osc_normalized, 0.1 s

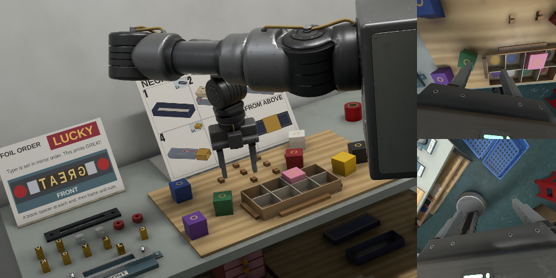R 444 -387 382, 0 0 -100, 0 -100 0, 110. L 370 470 108, 0 -1 -100, 25 -97 1, 62. Base. Camera -1021 213 832, 89 20 -41, 15 -98 -16

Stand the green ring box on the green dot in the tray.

[0.000, 0.000, 0.000, 0.000, 0.000, 0.000, -1.00, -0.041, 0.077, -0.027, 0.002, 0.004, -0.051, -0.13, 0.000, 0.000, 0.000]
